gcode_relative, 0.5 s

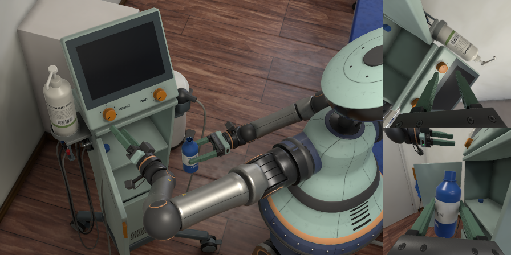R 403 219 906, 12 99 -4, 98 -12 -13, 53. L 459 440 1118, 99 11 -5, -3 64 77, 42. Camera -436 805 2414, 49 -35 -80, -51 -86 5

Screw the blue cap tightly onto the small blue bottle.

T1 G91 G1 X2.0 Y-11.5 Z-16.3 A0.2 B-2.3 C-0.5 S47.8
T2 G91 G1 X15.3 Y-12.2 Z-83.2 A-16.2 B8.0 C7.8 S41.9
